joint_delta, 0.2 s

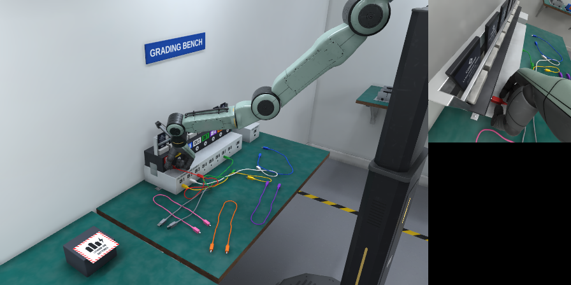R joints -33 37 42 -21 -79 135, 658 287 96, 26 33 -91, -1 -94 -35, 9, tips 22 36 129, 23 77 131, 8 53 88, -13 49 78. Torso joints 838. Base. Camera -300 1133 860, 58 -68 -45, -75 -66 2

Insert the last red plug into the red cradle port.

R498476543501489476498t500501500i500498500m500500501r500499501 B500500500
